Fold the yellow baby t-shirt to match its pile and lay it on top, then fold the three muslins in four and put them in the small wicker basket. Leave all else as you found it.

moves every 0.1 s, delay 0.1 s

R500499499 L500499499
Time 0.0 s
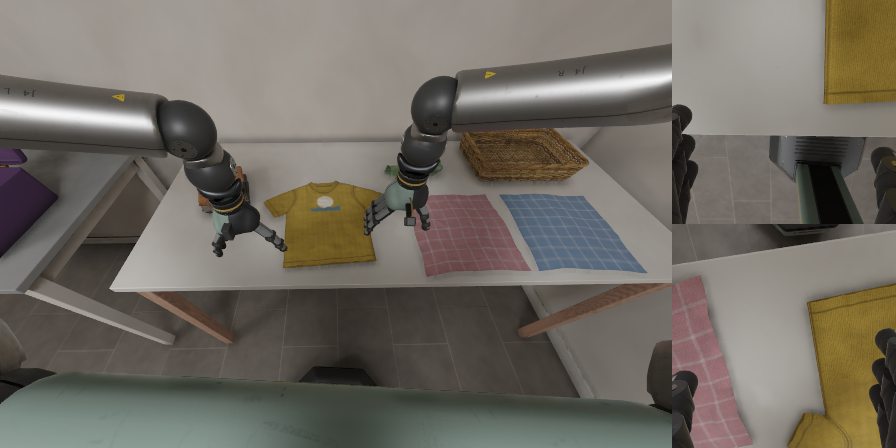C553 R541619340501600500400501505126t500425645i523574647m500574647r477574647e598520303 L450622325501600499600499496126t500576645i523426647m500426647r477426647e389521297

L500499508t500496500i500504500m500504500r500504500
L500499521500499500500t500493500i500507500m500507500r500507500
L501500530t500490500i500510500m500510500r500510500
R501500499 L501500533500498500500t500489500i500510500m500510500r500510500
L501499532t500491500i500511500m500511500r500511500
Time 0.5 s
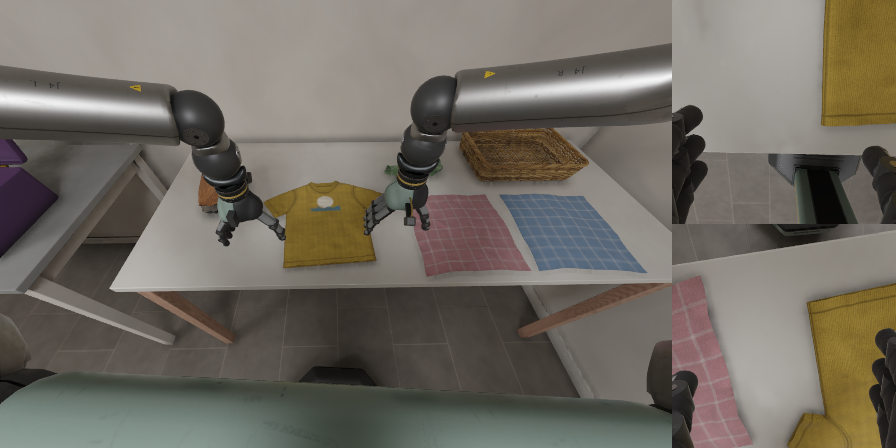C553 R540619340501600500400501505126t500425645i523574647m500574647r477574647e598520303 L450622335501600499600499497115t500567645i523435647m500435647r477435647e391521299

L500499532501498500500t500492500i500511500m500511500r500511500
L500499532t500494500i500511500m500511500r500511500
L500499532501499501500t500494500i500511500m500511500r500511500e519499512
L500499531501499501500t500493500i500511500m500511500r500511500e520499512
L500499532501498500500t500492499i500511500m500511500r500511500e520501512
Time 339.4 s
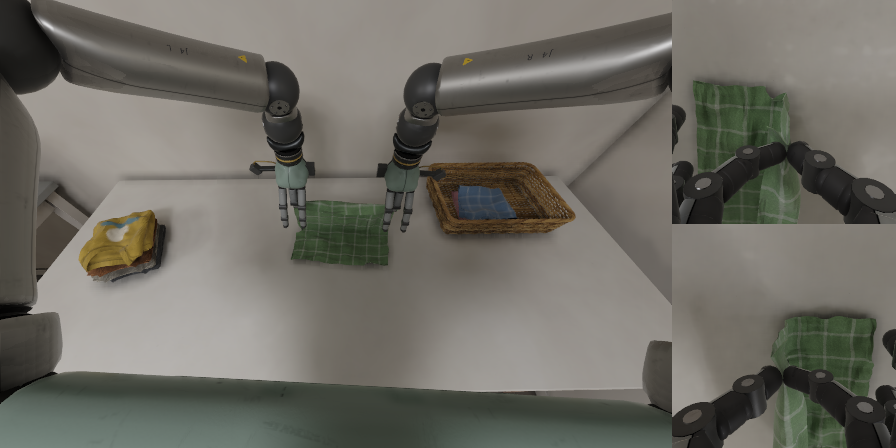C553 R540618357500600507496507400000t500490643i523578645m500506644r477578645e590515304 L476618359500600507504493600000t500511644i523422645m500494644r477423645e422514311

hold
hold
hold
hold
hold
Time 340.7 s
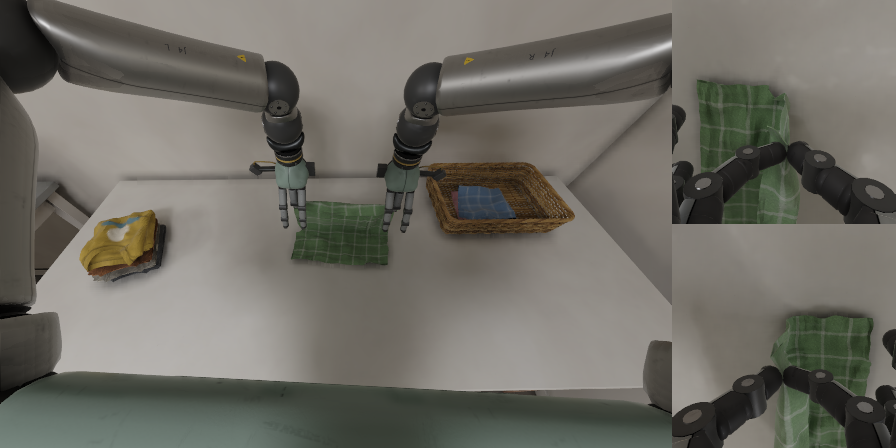C553 R540618357500600507496507400000t500490643i523578645m500506644r477578645e590515304 L476618359500600507504493600000t500511644i523422645m500494644r477423645e422514312

R497513485 L497513488
R497512485500501500500 L496512488500501500500
R497512485499501500500 L496512487
R496512485499501500500 L497513487499501500500
R496514484 L497514485e498506502
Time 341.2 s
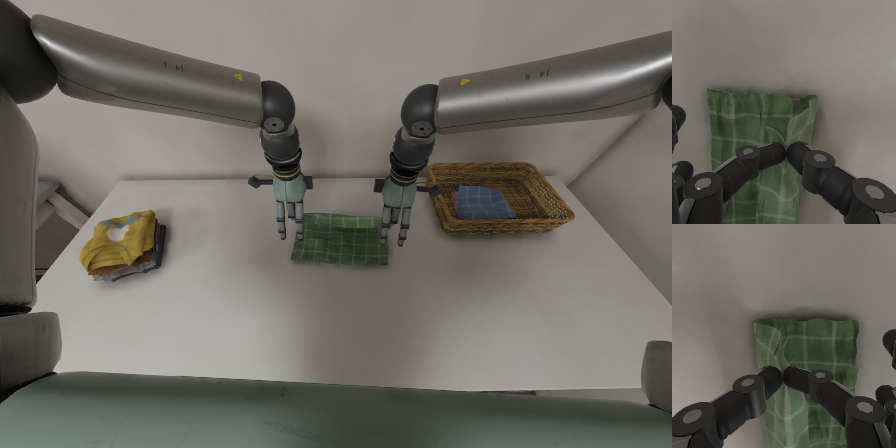C553 R538624349500600505494505400000t500490643i523578645m500506644r477578645e592518305 L474624353500600506506494600000t500511644i523422645m500494644r477423645e419517312

R497515483 L497515484e498506502
R498516482499500501500 L497515483499500500500e497507502
R498515482 L497515482
R497515482499500500500 L497516482
R497515483 L498516483499500500500
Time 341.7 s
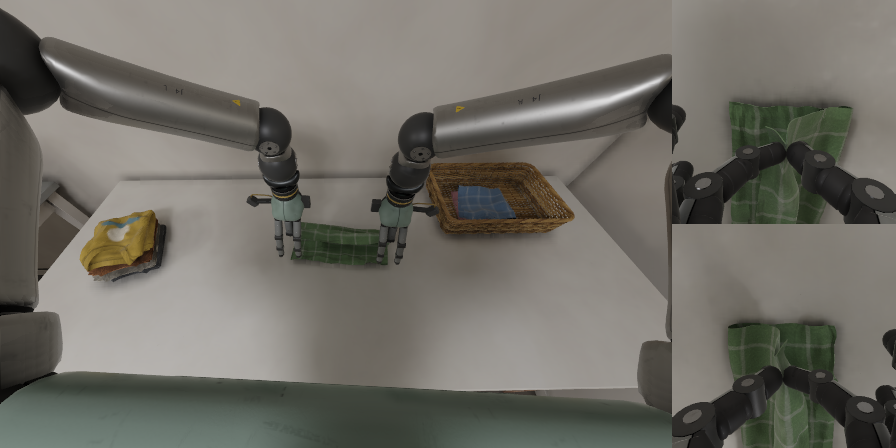C553 R537633341500600504493504400000t500490643i523578645m500506644r477578645e593523307 L473633345500600504507496600000t500511644i523422645m500494644r477423645e416520313

R498513488499500500500 L498513488
R499512491 L499511491
R500510494499500500500 L500510493499500500500
R500509494 L500509494
R500510494 L499509494
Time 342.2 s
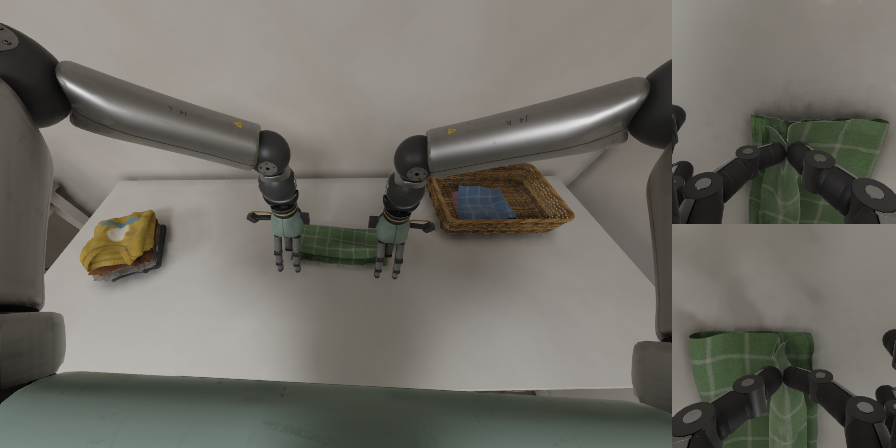C553 R536640335500600502493502400000t500490643i523578645m500506644r477578645e593527308 L472640339500600503507497600000t500511644i523422645m500494644r477423645e415525314

R500509494499500500500 L499509494e499511503
R500505496 L500505496e499509502
R500501498
L500499499
hold
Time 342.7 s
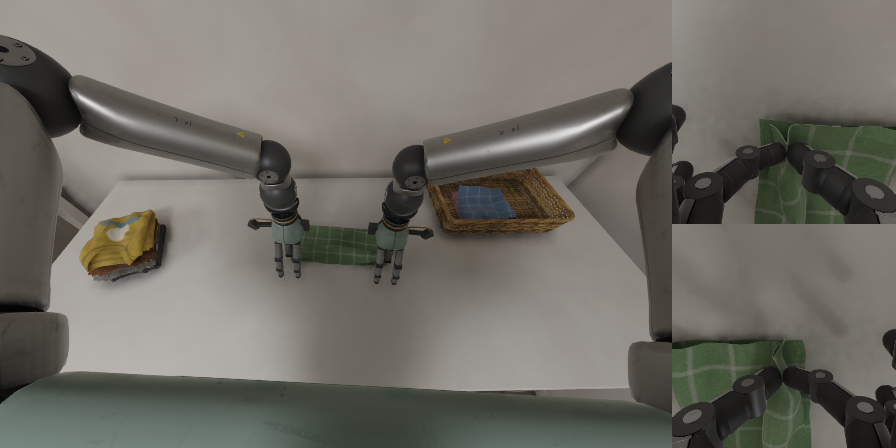C553 R536644333500600501493501400000t500490643i523578645m500506644r477578645e593530309 L472644337500600502507498600000t500511644i523422645m500494644r477423645e415528315

hold
R500487507501500500500e499490498 L501487506
R501475514e498483496 L501475514
R502469517502500500500 L502470516501500500500
R502470517 L502470516501499500500
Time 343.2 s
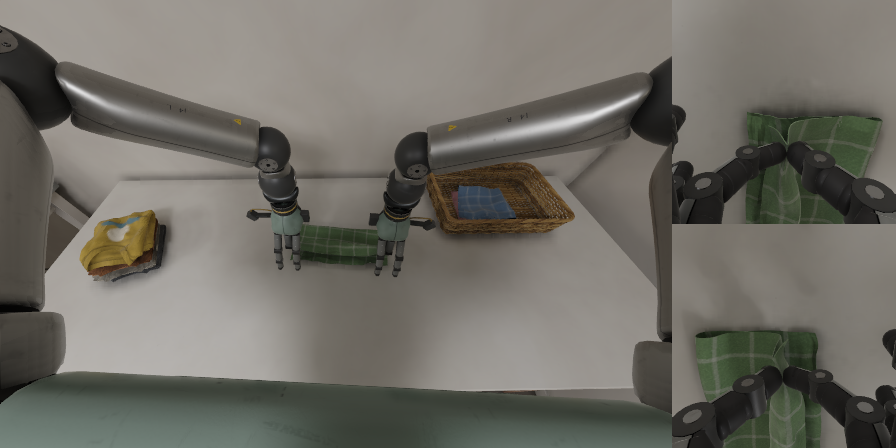C553 R536637337500600502493502400000t500490643i523578645m500506644r477578645e593526308 L472637341500600502507498600000t500511644i523422645m500494644r477423645e415525314

R502472523501499500500 L502472521501499500500
R502476529 L502475526501499500500
R502477531501499500500 L503476529502499500500
R502478531502498500500 L503478529
R502486527 L502487523501498500500
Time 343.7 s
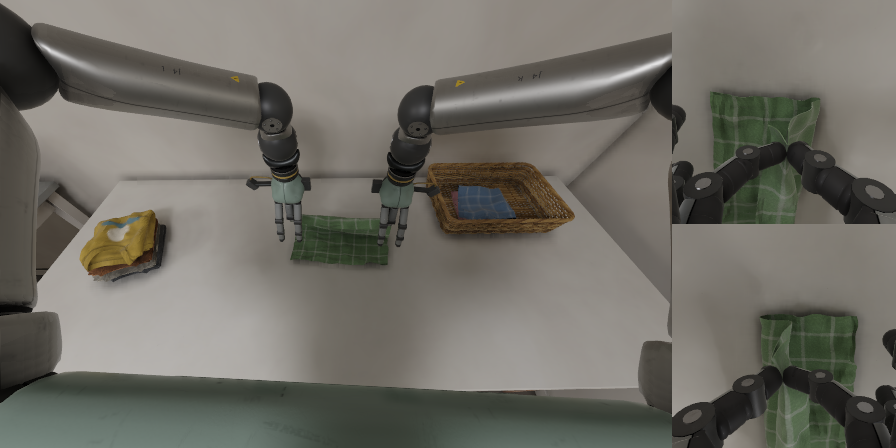C553 R537623352499600504495504400000t500490643i523578645m500506644r477578645e591519306 L473623355500600505505495600000t500511644i523422645m500494644r477423645e417519312

R502495523501498499500 L501495518501497500500
R502499521500498499500 L501499516500498500500
R501499521500498500500e484502506 L501499516500498500500
R502500522501498500500 L502499516500498500500
R501499520501498500500 L502500515501498500500
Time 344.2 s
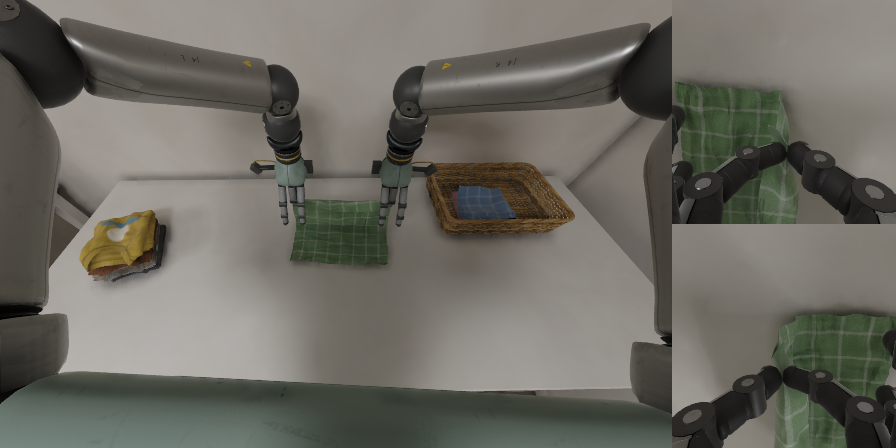C553 R538621365500600505499505400000t500490643i523578645m500506644r477578645e584519308 L474621365500600505501495600000t500511644i523422645m500494644r477423645e423519314

R501499511 L501499508
R500499503501499500500 L500499501
hold
hold
hold
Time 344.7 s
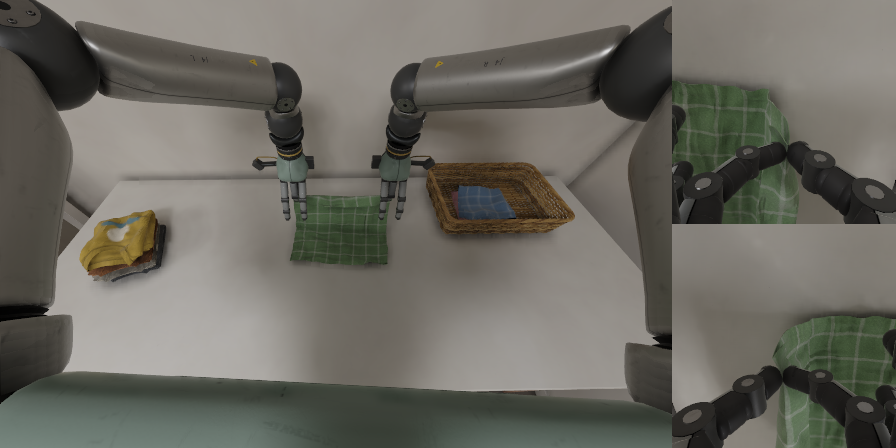C553 R538621370500600506501506400000t500490643i523578645m500506644r477578645e581520309 L474621369500600506499494600000t500511644i523422645m500494644r477423645e425520315

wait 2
L500499499
R500500497 L500500498
R500504493500501500500 L499503496500501500500
R499507490499502500500 L499507494e502502501
R498509488499503500500 L498509493500502500500
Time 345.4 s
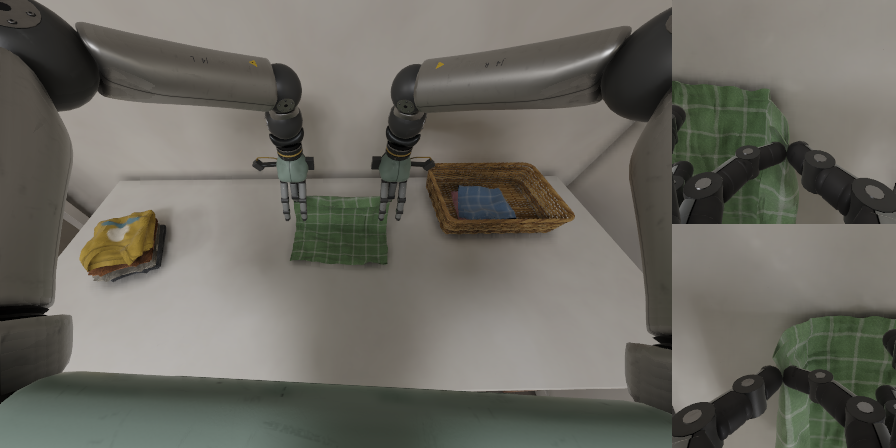C553 R538622369500600506500506400000t500490643i523578645m500506644r477578645e581520309 L474622368500600506500494600000t500511644i523422645m500494644r477423645e425520315

R498509486 L498509491500503500500
R499508479500502500500 L498508484499502500500
R499508473 L498508476
R498508470499501500500 L498507473499501500500
R498508471 L498508473
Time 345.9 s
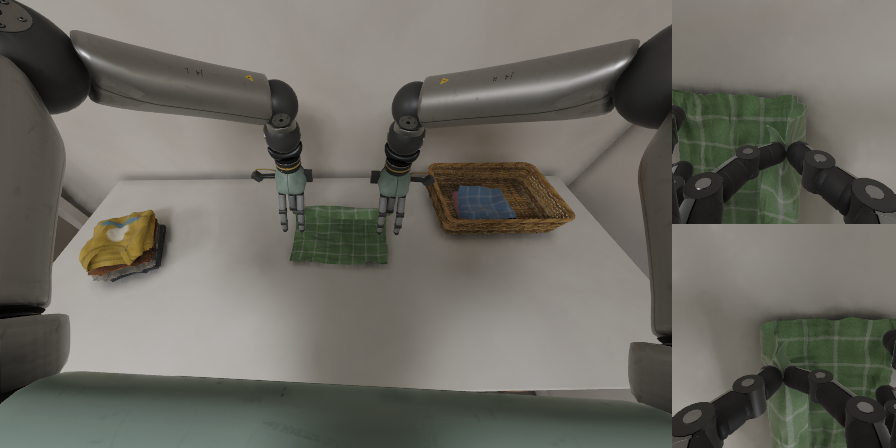C553 R538627359500600505496505400000t500490643i523578645m500506644r477578645e586521308 L473627361500600504503496600000t500511644i523422645m500494644r477423645e422521314

R498511473499501500500 L498512474
R499515475e506505500 L498515475
R499516476 L498516476
R499515476 L499516477
R498513481499500501500 L499513482499500500500
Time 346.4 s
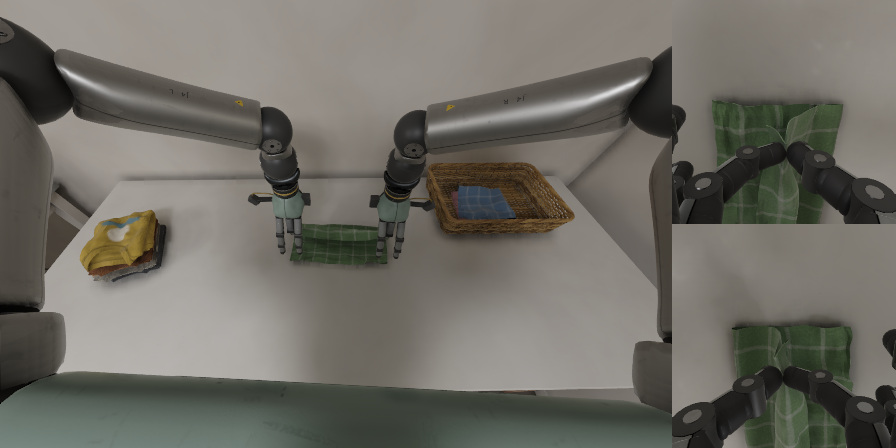C553 R537635345500600504495504400000t500490643i523578645m500506644r477578645e591524308 L472635348500600504504496600000t500511644i523422645m500494644r477423645e416524314

R499512486 L499511486
R500511489499500500500 L499511488499500500500
R500511489 L499511489
R499511488 L499511488e503505502
R499509489499500500500 L499510489499500500500
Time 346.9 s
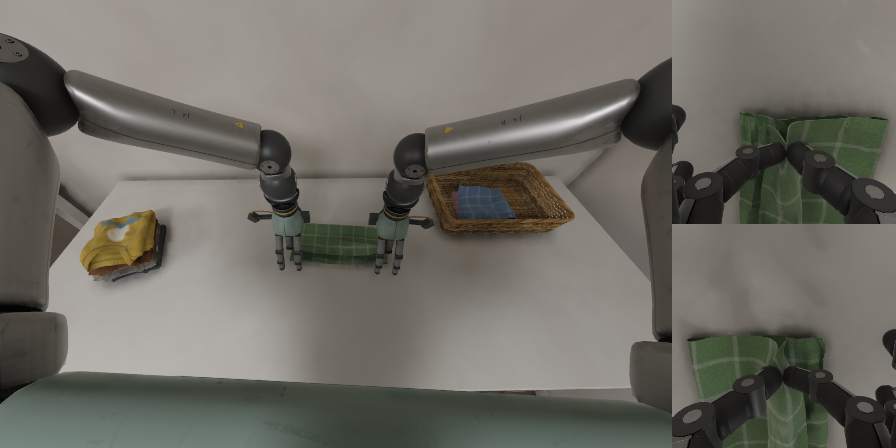C553 R536641338500600502495502400000t500490643i523578645m500506644r477578645e592528309 L472641340500600502504498600000t500511644i523422645m500494644r477423645e414528315

R500505494
R500501498
L500499499
hold
R500499498 L500499498
R499499494 L500500494
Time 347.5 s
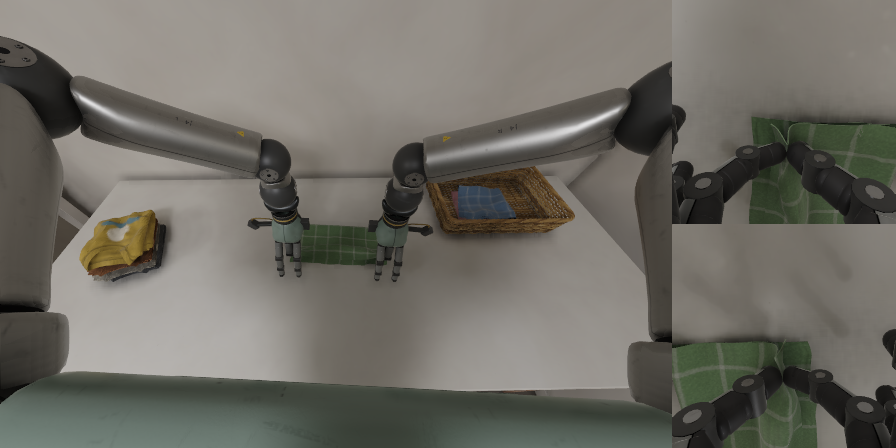C553 R536644335500600501495501400000t500490643i523578645m500506644r477578645e592530309 L472644337500600501504499600000t500511644i523422645m500494644r477423645e415528315

R499499490500499500500 L500500490
R499500488 L499500488
R499501490 L499500489
R500503494 L500502494
R500504499 L500505498
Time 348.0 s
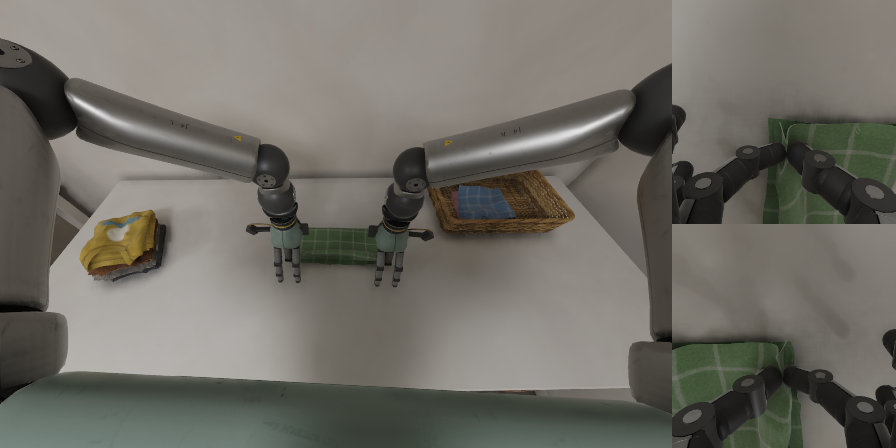C553 R536644331500600501496501400000t500490643i523578645m500506644r477578645e593530309 L471644333500600502504498600000t500511644i523422645m500494644r477423645e413529315

R500505501 L500506501
R500506501e497501502 L500505501
R500505501 L500504501
R500503501 L500503501
R501503501 L500503502
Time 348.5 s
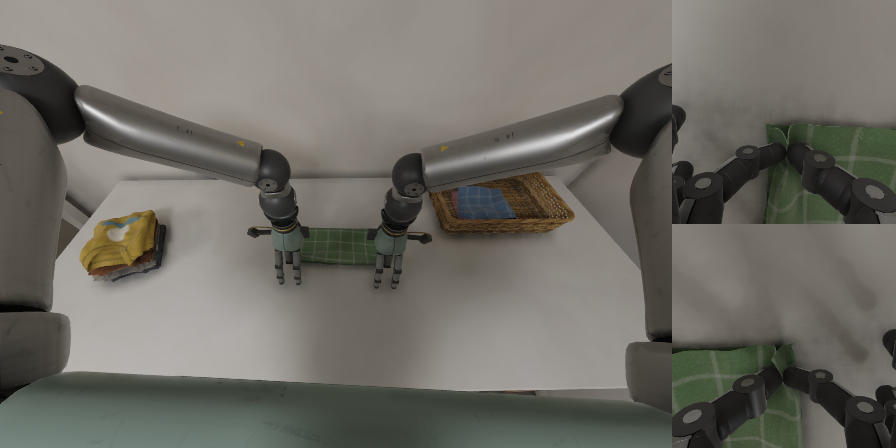C553 R536647331500600501496501400000t500490643i523578645m500506644r477578645e592531310 L471647333500600501504499600000t500511644i523422645m500494644r477423645e414531315

R501502501 L500503502
R500501501
hold
hold
hold
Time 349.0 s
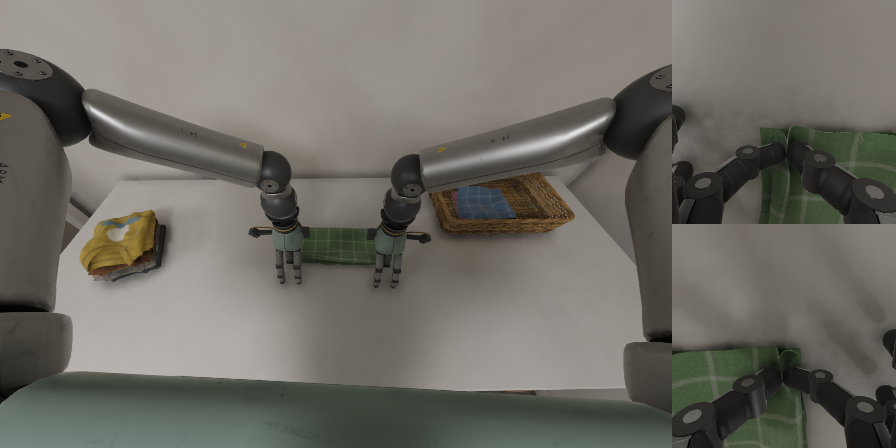C553 R536649332500600501496501400000t500490643i523578645m500506644r477578645e592532310 L471649334500600501504499600000t500511644i523422645m500494644r477423645e414532316

hold
R500499500 L500499501
R501499502 L500499502
R500500503 L500500503
R500500503 L500500503r500499500
R500500501t500504498i500506497m500494497r500506497 L500500501t500494497i500494497m500506497r500493497
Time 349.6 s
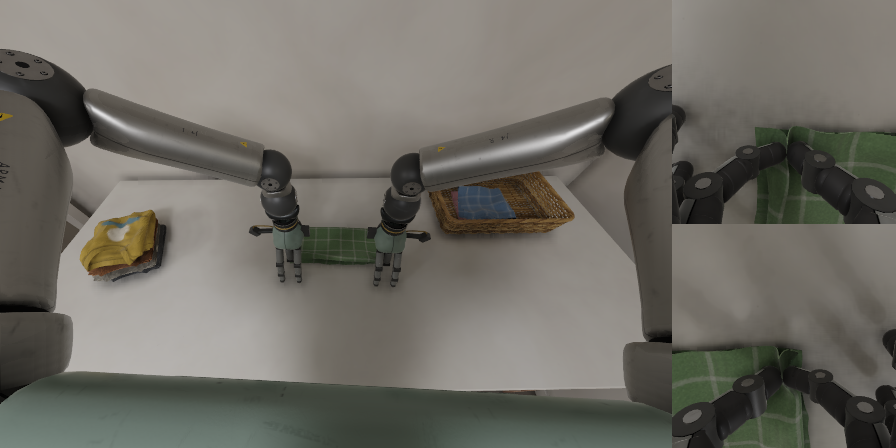C553 R536649333500600501496501400000t500490643i523578645m500506644r477578645e591532310 L471649336500600501504499600000t500511644i523422645m500494644r477423645e415532316

Rt500499500i500517491m500501500r500514492 L500500499t500499499i500486492m500499500r500484491
R500500498t500493501i500520488m500509502r500519489 L500500498t500506500i500477485m500491502r500482489
Rt500495502i500516489m500508503r500515490 L500500497t500504501m500493503r500483488
R500500497t500492502i500511492m500510502r500511492 L500500497t500507501i500488491m500490502r500488491
Rt500497501m500504501r500508494 L500499497t500503501m500496501
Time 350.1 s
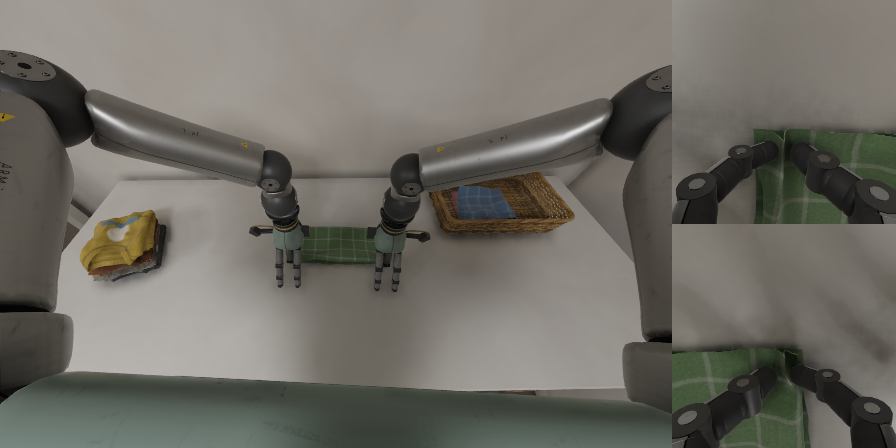C553 R536649333500600501496501400010t500485644i523598633m500513646r477596634e591532310 L471649336500600501504499600009t500514644i523401632m500488646r477403634e415532316

R500499497t500495500m500505500 L500499497t500507501i500498498m500492501
R500498497t500498500m500502500 L500498498t500504501m500496501r500499499
R500495498t500495500m500505500 L500495498t500506500m500492500
R500491499t500498500m500502500 L500491499t500502500m500497500
R500487500t500496500m500504500 L500487500t500504500m500496500
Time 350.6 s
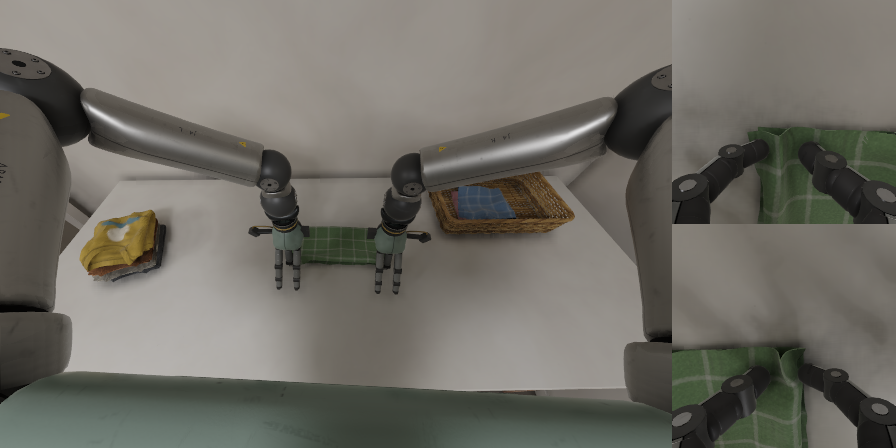C553 R536648333500600501496501400021t500480645i523602630m500519647r477603629e592532310 L471648335500600501504499600023t500521645i523398629m500480647r477398629e414532316

R501485501t500494500m500506500 L500485501t500506500m500496500
R501484501m500505500 L500484501t500505500m500496500
R500484500 L500484501
R499484501 L500485501
R500486501 L500486500e504491498
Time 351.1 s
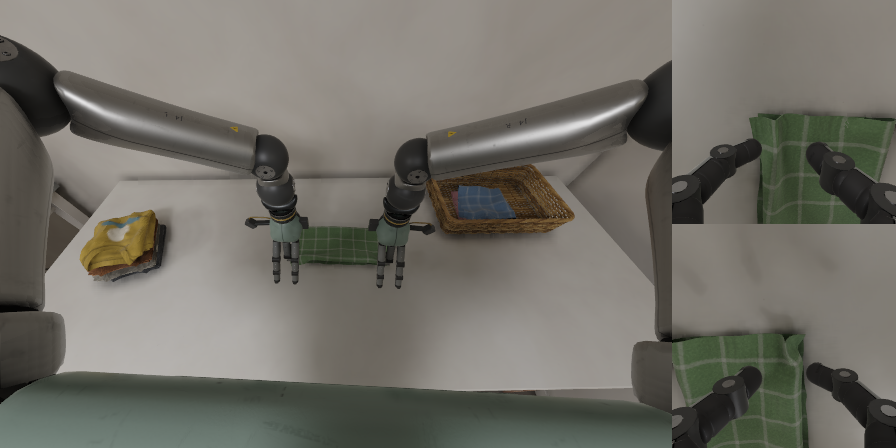C553 R536640334500600501496501400033t500474645i523602630m500525647r477603629e593527308 L471640336500600501504499600033t500526645i523398629m500475647r477397629e413527314

R500492500 L501491500
hold
R500499499 L500499499
hold
R500499499501501500500t500498500m500502500 L500499500500501500500t500501500m500499500
R498497497501508501500t500497500m500503500 L502498504500507500500t500503500m500497500
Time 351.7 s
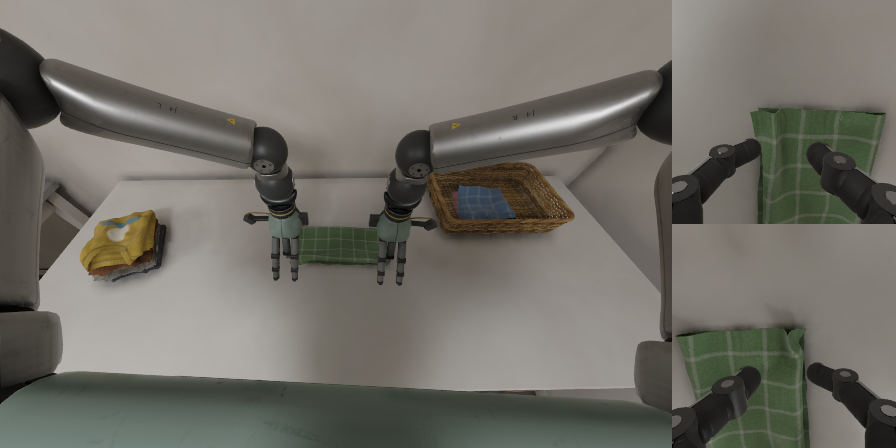C553 R536637334500600501496501400033t500473645i523602630m500525647r477603629e593525307 L472637336500600501504499600033t500526645i523398629m500475647r477397629e413524313

R495495496501515502500 L505496509500514500500
R494495496500517502500 L506494511500517500500
R494496496500518502500e501500500 L506494511499517500500
R493495496501518502500 L505495512499517499500
R494495495501518502500 L505495511500517499500
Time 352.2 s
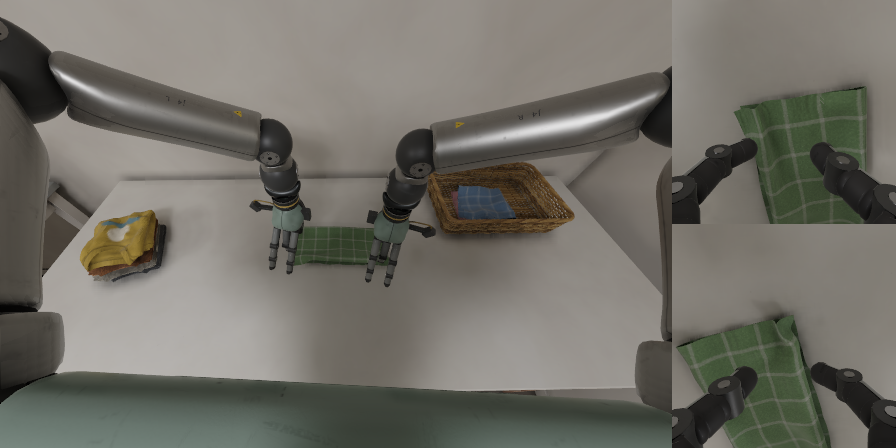C553 R533635333497600503471502404039t500471645i523602630m500528647r477603629e595526307 L474635341501600500528499596039t500529645i523398629m500472647r477397629e416523314

R494495495501518503500 L505495511500518499500
R494495496501518503500 L506495511499517500500e507505504
R494495496500518502500 L506495511499517500500e507506504
R493495496500518502500 L506495511500517500500
R493495495501517502500 L505495512500517499500
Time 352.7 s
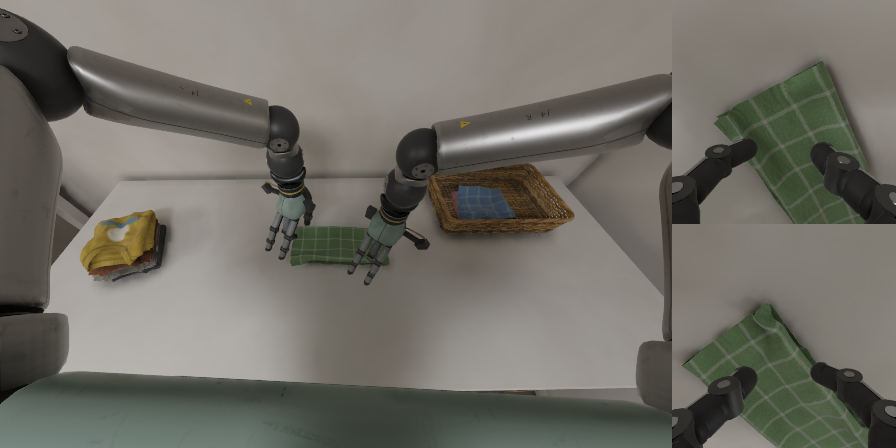C553 R530633331495600506440501420039t500471645i523602630m500528647r477603629e596527307 L477633348502600498557500582039t500529645i523398629m500472647r477397629e420523315

R493496495501518502500t500499500m500502500 L506495511499517499500t500501500m500499500
R488500498501517502500t500498500 L512499507499517500500
R484504501502517501500m500502500e482504509 L518504504500518500500
R482506502502516500500e478503510 L520507503499517499500t500501500
R481506501502516500500 L519506504499517499500
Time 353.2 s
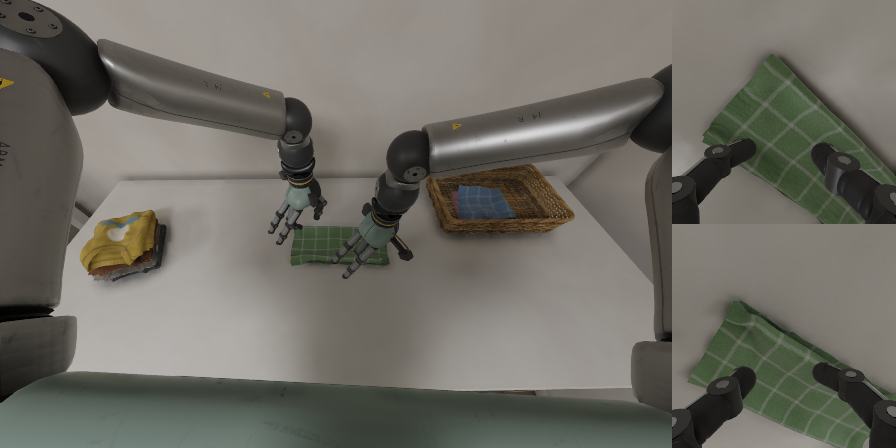C553 R524633330494599510418501443042t500469645i523602629m500529647r477603629e592528309 L482633353502600497581500559040t500530645i523398629m500472647r477397629e428522317

R482506501502516500500 L519505503499517499500e521508505
R482505502502517500500 L521505502499517499500e519513506
R482505502502516500500 L520506502500517499500
R482506501502516499500 L519506503500517499500
R482506501502516499500 L520506503499517499500
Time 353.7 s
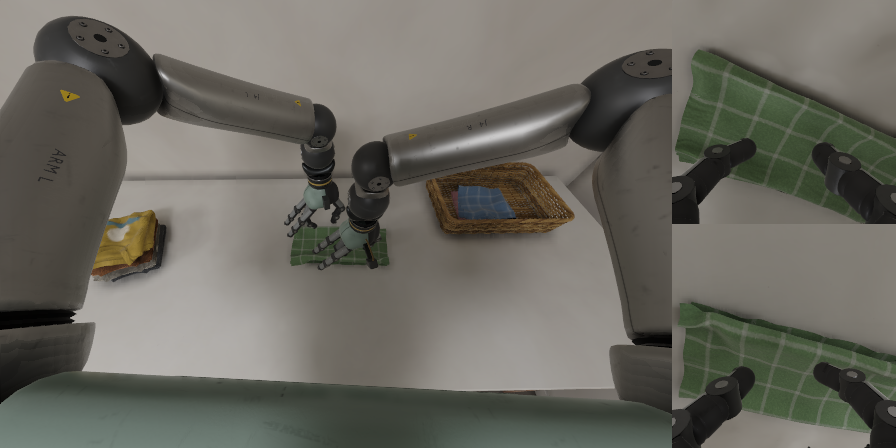C553 R514636332498599515404503471043t500469645i523602629m500530647r477603629e580531313 L493636355502600494595500530041t500530645i523398629m500472647r477397629e439526319

R481506502503516500500 L520506503499517499500
R482506502503516500500 L520506503499517499500e525510501
R483505501502515500500 L519505502500516500500e522515502
R490503500501509500500 L511503501500509500500e513510501
R496501500501503500500 Le505503500
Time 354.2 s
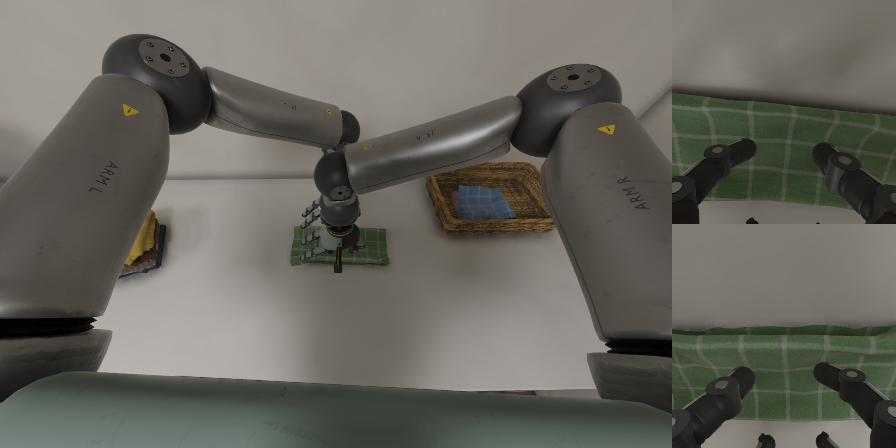C553 R505640333504598519400504502043t500469645i523602629m500530647r477603629e566536316 L504640357501600491600499498041t500530645i523398629m500472647r477397629e452531320

hold
L500498498500500500500
R501499499500500500500 L500499499
hold
hold
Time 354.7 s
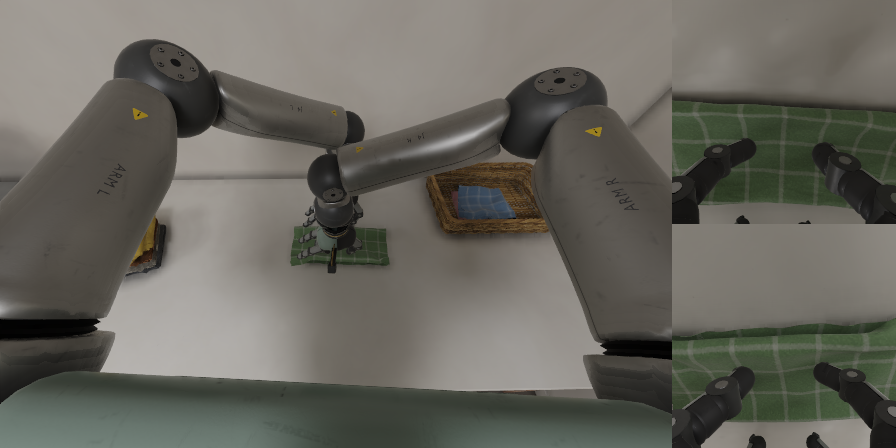C553 R504640333505598519400504504043t500469645i523602629m500530647r477603629e565536317 L505640357501600491600498496041t500530645i523398629m500472647r477397629e453531320

hold
R500504500 L500504499t500501500m500499500
R501510501499499500500 L500510500
R502513501 L501513501500499500500
R502513501 L501513502m500499500
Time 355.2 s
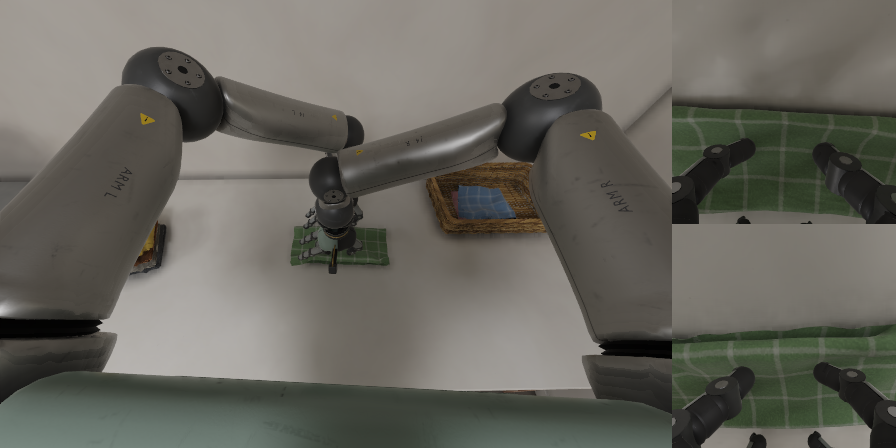C553 R504643334505598518400504504043t500469645i523602629m500530647r477603629e565537317 L505643358501600491600498496042t500531645i523398629m500471647r477397629e454532320

R501512501500499500500 L500512501
R501511500 L500511500501499500500
R500508499 L500508499
R500504499499500500500 L500504499500500500500e500512502
R500502499 L500503499
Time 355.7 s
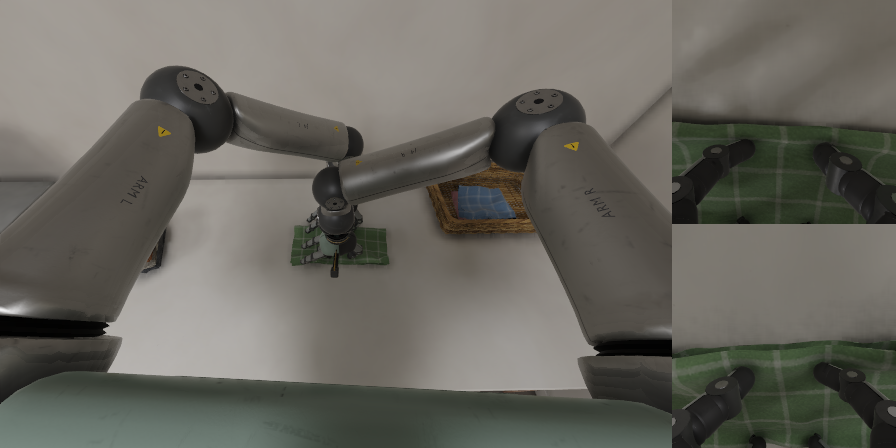C553 R505649335505598518400504503043t500469645i523602629m500529647r477603629e564542317 L506649359501600492600498497042t500531645i523398629m500471646r477397629e455537321

R500503500500500500500
L500502499
R501502499m500502501 Lm500498501
hold
Rt500501500m500500501 Lt500499500m500500501
Rt500504499m500496500r500499501 Lt500496499i500501501m500504500r500501501
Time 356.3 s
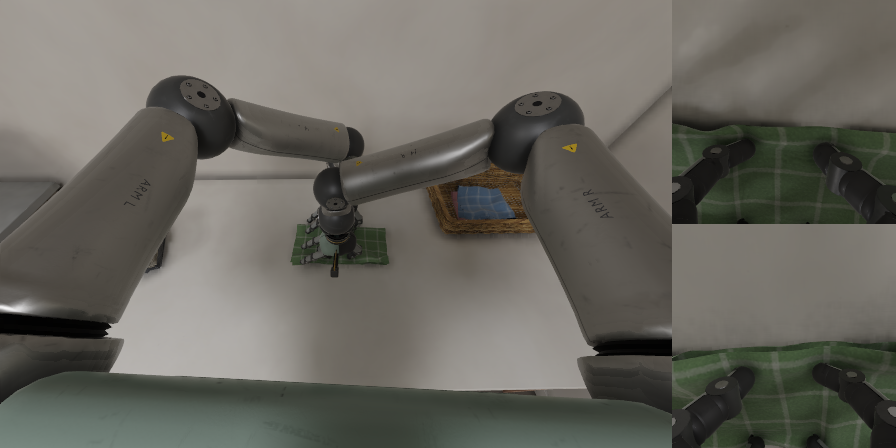C553 R504650335504598518400504503042t500469645i523602629m500529646r477603629e565543318 L506650359501600492600499497042t500531645i523398629m500471646r477397629e455540322

Rt500508498i500495504m500489498r500496503 Lt500492498i500504504m500510498r500505504
Rt500512497i500494505m500484496r500494505 Lt500489497i500506505m500515496r500506505
Ri500494505m500486497r500494505 Lt500490498i500506505m500514497r500506505
Rt500508499i500494505r500494505 Lt500491498i500506505r500506505
Rt500504500i500493505m500498501r500494505 Lt500495500i500506505m500502501r500506505
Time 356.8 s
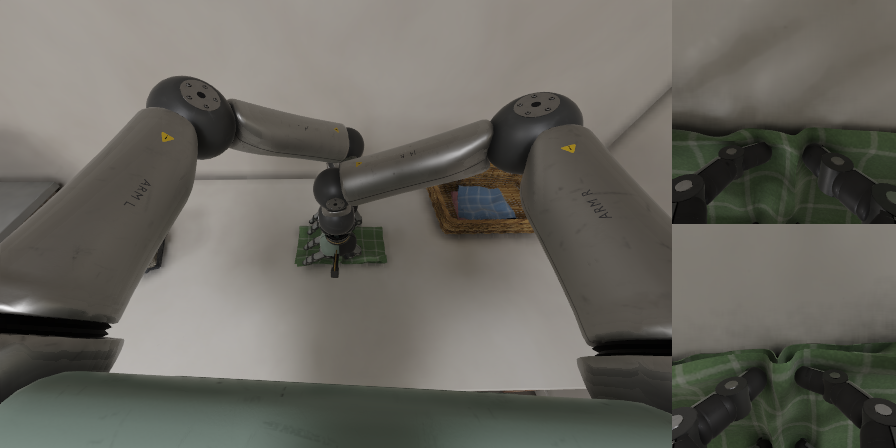C553 R505650335505598517400504503017t500479643i523596634m500514643r477597634e564543317 L506650359502600491600498497019t500522643i523403634m500485643r477403634e455540321

Rt500502501i500493505m500502502r500493505 Lt500498501i500507505m500499502r500507505
Rt500500501i500497502m500503502r500496502 Lt500500501i500503502m500497502r500504502
Rt500497501i500504497m500506502r500503497 Lt500503502i500497497m500495502r500497497
Rt500494502i500510492m500509503r500510493 Lt500506502i500492494m500492502r500490493
Rt500493502i500511491m500510503r500512491 Lt500507502i500490492m500491502r500488491
